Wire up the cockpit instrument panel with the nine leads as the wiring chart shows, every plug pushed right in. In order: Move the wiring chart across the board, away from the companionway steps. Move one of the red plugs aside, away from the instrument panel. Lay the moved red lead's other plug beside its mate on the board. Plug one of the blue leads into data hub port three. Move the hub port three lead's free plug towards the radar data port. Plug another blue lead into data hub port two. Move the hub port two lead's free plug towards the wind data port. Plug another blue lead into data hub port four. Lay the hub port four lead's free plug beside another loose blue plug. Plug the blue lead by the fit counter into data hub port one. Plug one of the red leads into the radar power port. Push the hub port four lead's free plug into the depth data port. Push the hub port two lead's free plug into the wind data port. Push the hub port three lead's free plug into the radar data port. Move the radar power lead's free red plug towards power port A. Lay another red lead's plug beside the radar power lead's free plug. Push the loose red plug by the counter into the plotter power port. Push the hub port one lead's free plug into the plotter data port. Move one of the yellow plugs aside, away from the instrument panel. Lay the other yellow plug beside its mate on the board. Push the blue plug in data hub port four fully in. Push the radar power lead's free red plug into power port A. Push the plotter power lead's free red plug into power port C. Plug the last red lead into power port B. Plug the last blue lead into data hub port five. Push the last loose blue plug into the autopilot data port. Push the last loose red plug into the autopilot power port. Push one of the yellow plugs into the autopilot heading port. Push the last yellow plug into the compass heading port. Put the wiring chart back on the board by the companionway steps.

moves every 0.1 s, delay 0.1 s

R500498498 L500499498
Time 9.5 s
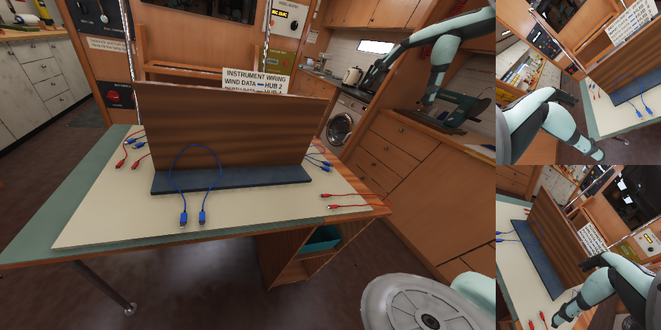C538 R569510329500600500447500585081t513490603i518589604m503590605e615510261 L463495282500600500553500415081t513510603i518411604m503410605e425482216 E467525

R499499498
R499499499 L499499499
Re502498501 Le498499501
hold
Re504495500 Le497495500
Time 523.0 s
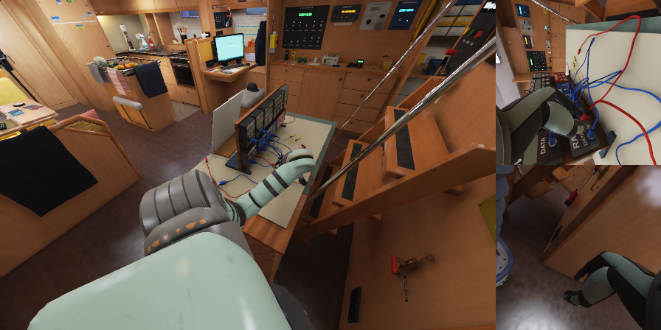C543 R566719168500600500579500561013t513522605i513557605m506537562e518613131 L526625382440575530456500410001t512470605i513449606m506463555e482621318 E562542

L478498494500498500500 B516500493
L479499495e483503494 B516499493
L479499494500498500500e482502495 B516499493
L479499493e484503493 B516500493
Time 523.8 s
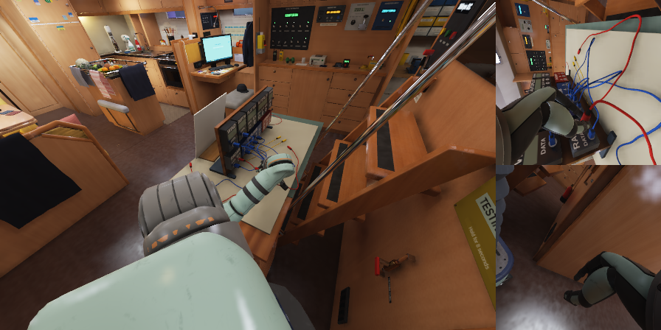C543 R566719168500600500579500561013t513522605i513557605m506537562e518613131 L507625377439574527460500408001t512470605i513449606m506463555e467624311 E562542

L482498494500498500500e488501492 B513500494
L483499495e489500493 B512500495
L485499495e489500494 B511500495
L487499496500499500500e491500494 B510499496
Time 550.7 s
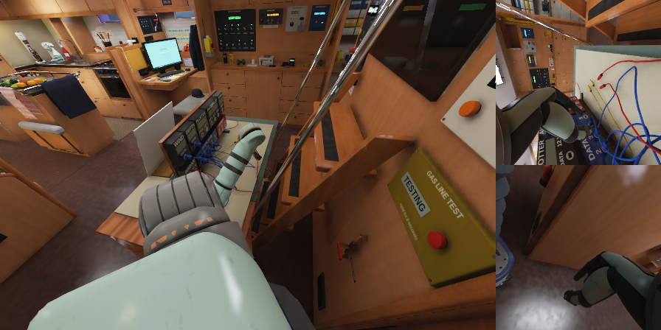C543 R565719168500600500579500561013t513522605i513557605m506537562e517613131 L484614402437574522467500406012t513478604i513443605m506463562e463617323 E562542

L526498503501505500500 B498498521
L527498503500505500500 B498498522
L528498503500505499500e512496508 B498498522
L529498502500505499500e512496507 B498498522
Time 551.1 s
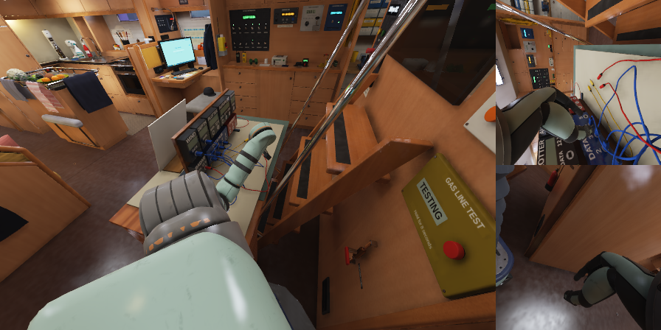C543 R566719168500600500579500561013t513522605i513557605m506537562e518613131 L495614404438574526461499408012t513478604i513443605m506463562e469616326 E562542

L529499502500504500500e514496506 B498498523
L529499501500504500500 B498498523
L528498500500505500500 B498498522
L527498500500505499500 B498498521
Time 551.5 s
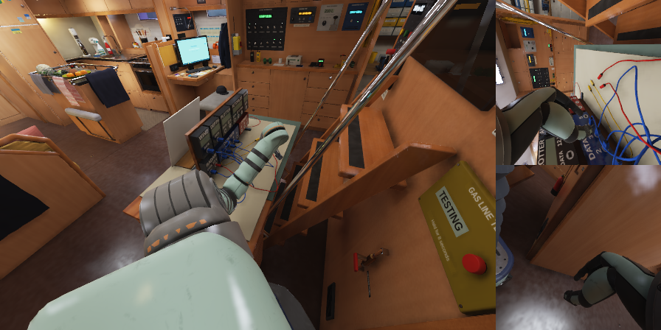C543 R566720168500600500579500561013t513522605i513557605m506537562e518613131 L508614405440574530455500411012t513478604i513443605m506463562e475615329 E562542

L525499500500504499500 B498498520
L523499499500504500500 B498498518
L520498499500504500500 B498498516
L517498499500503500500 B498499515
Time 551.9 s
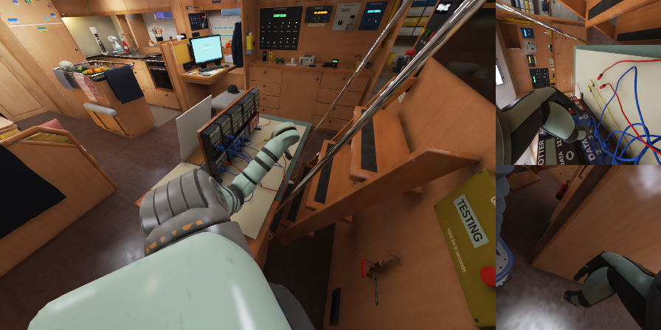C543 R565720168500600500579500561013t513522605i513557605m506537562e517613131 L519614405442574534449500414012t513478604i513443605m506463562e482613330 E562542

L515498498500503499500 B499499513
L512499499500502499500 B499499510
L510499500500501500500 B499499507
L506498499500501500500 B500499505
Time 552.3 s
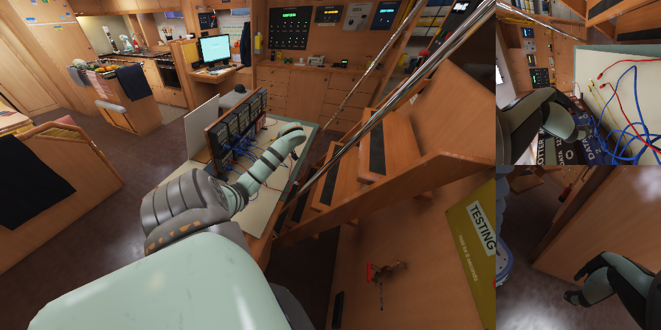C543 R565720168500600500579500561013t513522605i513557605m506537562e517613131 L526614405444574536446500416012t513478604i513443605m506463562e485612331 E562542

L502498499
hold
hold
hold
L495499494500498500500
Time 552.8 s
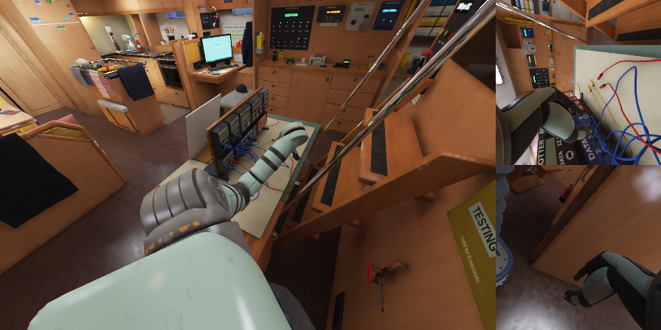C543 R565720168500600500579500561013t513522605i513557605m506537562e517613131 L528614405444574537445500416012t513478604i513443605m506463562e486612331 E562542

L489500486500496500500
L482500476500494500500
L475501468500492500500
L471502463500490500500
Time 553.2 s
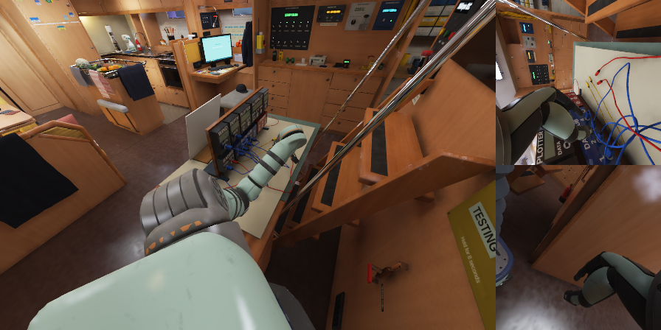C543 R565720168500600500579500561013t513522605i513557605m506537562e517613131 L523615399442575534449500414012t513478604i513443605m506463562e485616326 E562542

L468503461500489500500
L467506462500489501500e488516468
L467511465500490501500
L466517469500492501500
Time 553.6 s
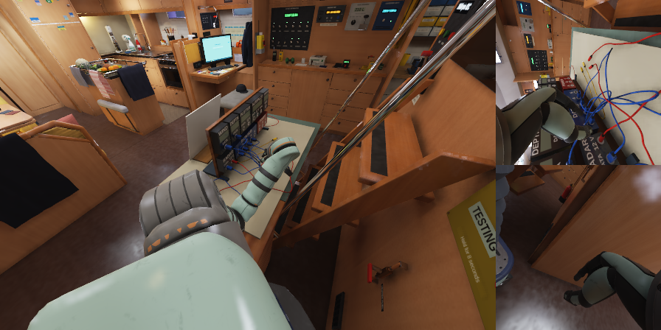C543 R565720168500600500579500561013t513522605i513557605m506537562e517613131 L510617383439575525462501407012t513478604i513443605m506463562e481624312 E562542

L464521473499493501500
L462522477499495501500e458503474
L460522481e445497480
L457518489499502500500e442491480
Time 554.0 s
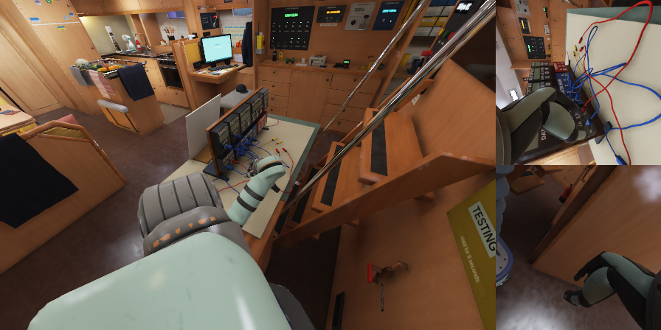C543 R565720168500600500579500561013t513522605i513557605m506537562e517613132 L494626370436574520471500404012t513478604i513443605m506463562e466628299 E562542

L453513497499507500500e440484481
L451509503500510500500e432474485
L450506507500512500500
L450504511500514500500
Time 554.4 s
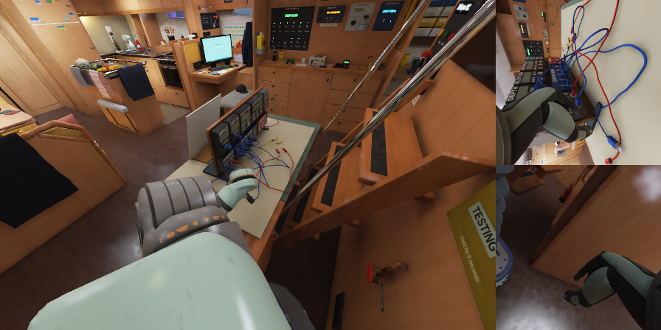C543 R566720168500600500579500561013t513522605i513557605m506537562e518613132 L474633368438574525463500407012t512478604i513443605m506463562e438620291 E562542

L451503514500515500500
L453503518500516500500
L454502522500517499500
L457501523500517499500
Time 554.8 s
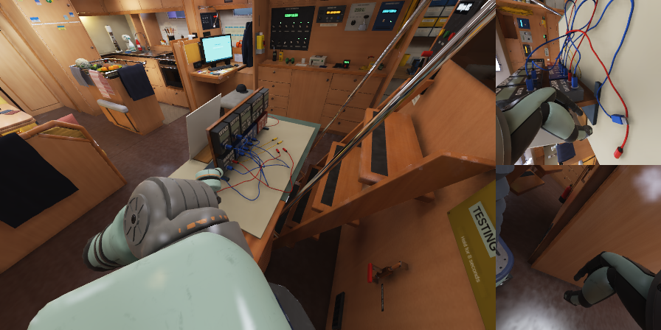C543 R566719168500600500579500561013t513522605i513557605m506537562e518613132 L452635375445574538443500418012t512478604i513443605m506463562e412597288 E562542

L461500521500515500500
L470499516500512500500
L481499511500508500500
L491499505
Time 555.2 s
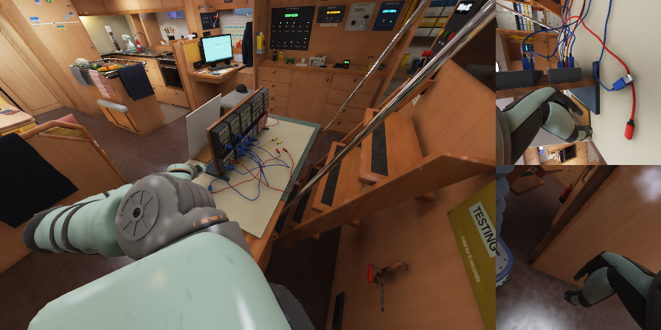C543 R566719168500600500579500561013t513522605i513557605m506537562e518613131 L436635384455574549426500432012t512478604i513443605m506463562e401576290 E562542

hold
hold
hold
hold
L501499501
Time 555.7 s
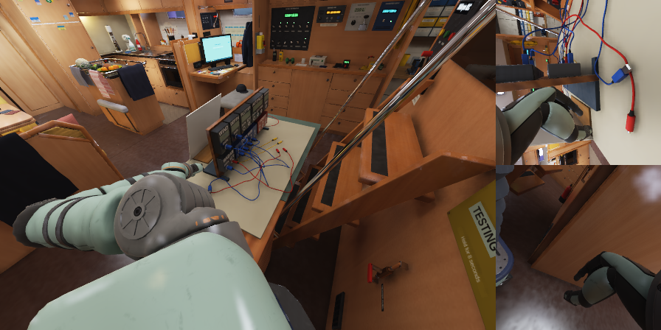C543 R566719168500600500579500561013t513522605i513557605m506537562e518613131 L433635385456574550424500435012t512478604i513443605m506463562e400573291 E562542

L502500501
L502500501
hold
L501499500
hold
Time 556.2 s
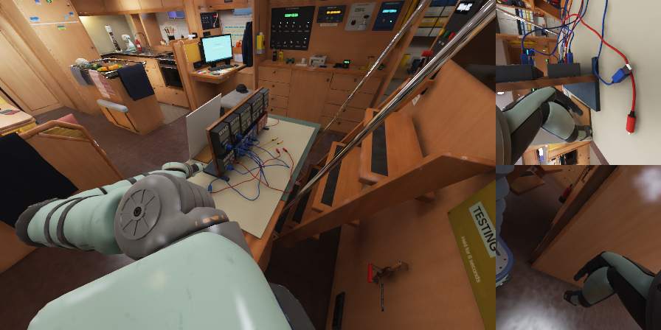C543 R566719168500600500579500561013t513522605i513557605m506537562e518613131 L434636385456574550424500435012t512478604i513443605m506463562e400574292 E562542

hold
L500502499500498500500t501496499i501504499
L498507498500496500500t500499500i500501500
L495513497500492500500t500495499i500504499
L493517497500489500500t501491498i501509498m500500498
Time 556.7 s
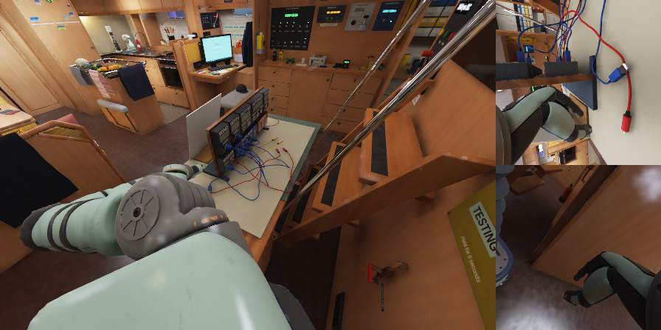C543 R566719168500600500579500561013t513522605i513557605m506537562e518613131 L433638385454574548427500431009t513476604i513445605m506463562e401576290 E562542

L493519496500488500500t500501500i500499500m499500501
L493518496500488500500
L495514497500491501500
L498509497500494501500t500503501
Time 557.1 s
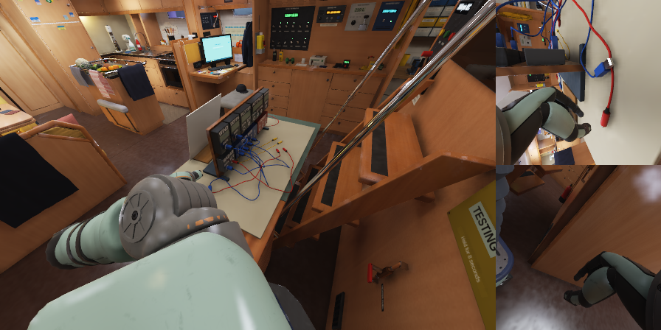C543 R566719168500600500579500561013t513522605i513557605m506537562e518613131 L429647383447575540441500420008t513475604i513446605m505463562e406589286 E562542

hold
L500500500
hold
hold
hold
